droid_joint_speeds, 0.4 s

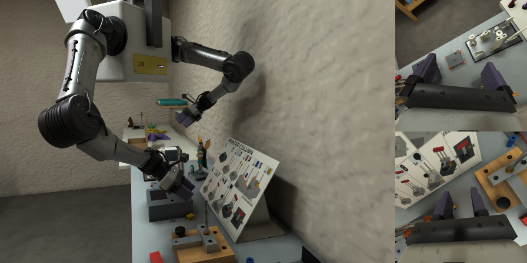R joints 36 40 -110 110 -33 -57 -74, 319 -114 144, 68 35 -64, 38 -92 -10, 39. L joints 78 -14 144 141 -90 -59 65, 57 277 322, -65 -40 -64, -20 91 -37, 94. Torso joints 700. Camera 725 -807 505, -46 87 -18, 88 47 0

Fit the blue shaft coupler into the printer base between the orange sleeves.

[0.06, -0.26, 0.56, -0.27, 1.05, -0.72, 0.20, 0.58, 0.00, 0.00, 0.00, 0.01, 0.00, 0.00, 0.00, 0.00, -0.002]
